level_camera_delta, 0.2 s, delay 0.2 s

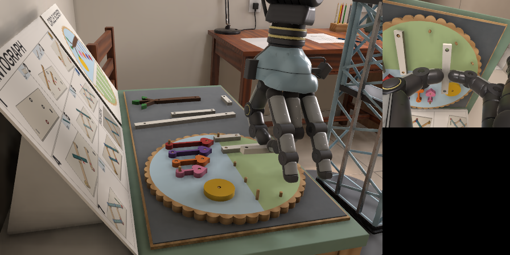R 143 286 551, -6 99 -11, 34 -8 -94, 7, tips 0 -16 158, 30 112 167, 0 13 160, -30 111 168. Camera 1123, 1 42 91, 100 -2 0

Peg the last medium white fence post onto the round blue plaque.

R499520477507512492493t500501499i500500500m500498499r500501499
